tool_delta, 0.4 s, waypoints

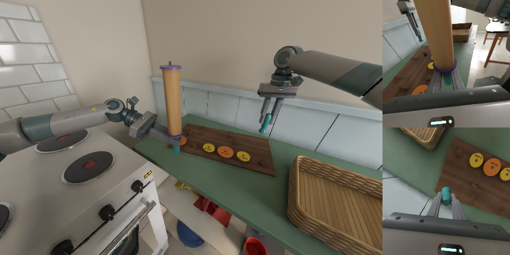R 347 282 522, 0 100 0, -99 0 15, 28. L -54 304 404, 89 42 -15, -16 0 -99, 25. Base. Head 2 31. Camera 410, 0 52 85, 100 0 0

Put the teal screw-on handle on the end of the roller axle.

R527532397501500406487 L521517543500501500475 B500500500
